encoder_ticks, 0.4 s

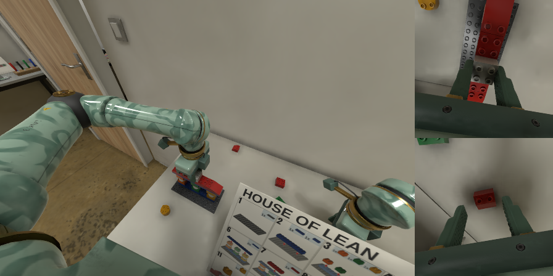R joints 101 66 -117 124 -129 81 -19, 391 -297 807, 0 0 -100, 84 -54 0, 52. L joints 93 41 -91 127 115 -107 21, 387 140 886, 0 -1 -100, 99 -15 0, 31. Torso joints 265. Base. Camera 174 26 1301, 66 23 -71, 32 -95 0
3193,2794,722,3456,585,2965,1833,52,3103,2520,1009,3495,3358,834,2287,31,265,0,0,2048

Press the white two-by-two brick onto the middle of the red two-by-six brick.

3193,2794,722,3456,585,2965,1833,52,3104,2519,1008,3496,3358,834,2289,52,265,0,0,2048
